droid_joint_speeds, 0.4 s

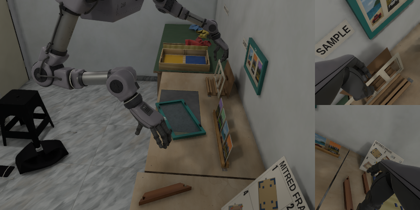R joints -32 14 132 6 -63 11, 311 -309 272, 0 0 -100, 100 0 0, 96, tips 15 -12 123, 26 105 124, 5 106 125, -16 106 122, -40 102 103. L joints -14 57 74 69 -40 -10, 346 659 205, -15 -5 -99, -98 -14 15, 22, tips 15 -28 124, 22 -65 126, 5 -65 126, -12 -65 122, -32 -66 110. Torso joints 718. Base. Camera 612 -967 849, -33 78 -53, 92 40 0

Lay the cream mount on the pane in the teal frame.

[0.00, 0.00, 0.00, 0.00, 0.00, 0.00, 0.00, 0.000, 0.000, 0.000, 0.000, 0.000, 0.000, 0.000, 0.000, 0.000, 0.000, 0.000, 0.000, 0.000, 0.000, 0.000, 0.54, -0.27, -0.52, -0.07, -0.20, -0.46, 0.77, 0.000, 0.000, 0.000, 0.000, 0.000, 0.000, 0.000, 0.000, 0.000, 0.000, 0.000, 0.000, 0.000, 0.000, 0.000, 0.000, -0.001, 0.001, 0.000]
